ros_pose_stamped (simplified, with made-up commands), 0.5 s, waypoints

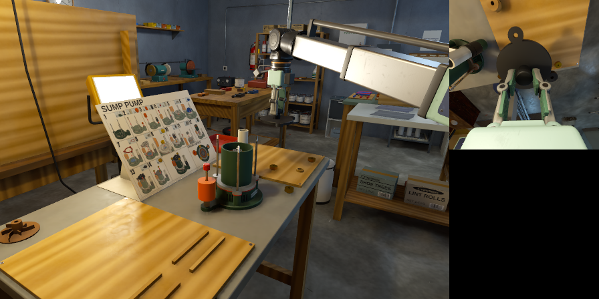R 732 -466 215, 0 -1 -100, -18 -98 1, 30. Base. Camera 372 487 406, 49 -81 -32, -86 -52 2
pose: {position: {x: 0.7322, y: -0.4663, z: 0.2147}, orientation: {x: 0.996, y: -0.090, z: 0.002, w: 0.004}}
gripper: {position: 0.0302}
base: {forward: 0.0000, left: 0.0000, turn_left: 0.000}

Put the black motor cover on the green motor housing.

pose: {position: {x: 0.7406, y: -0.2519, z: 0.2498}, orientation: {x: 0.997, y: -0.080, z: 0.001, w: 0.002}}
gripper: {position: 0.0165}
